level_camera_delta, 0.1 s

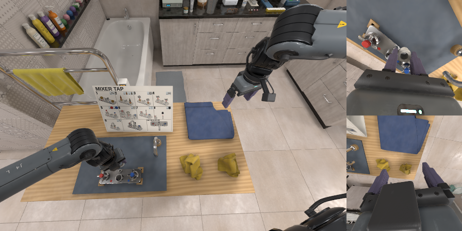R 256 430 310, 0 100 0, 94 0 35, 94. L -262 672 108, 0 100 1, 84 0 55, 35. Base. Camera 1635, 0 87 49, 100 0 0

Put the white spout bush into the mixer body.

R500500500500500500500 L490502455499459500465 B500500500
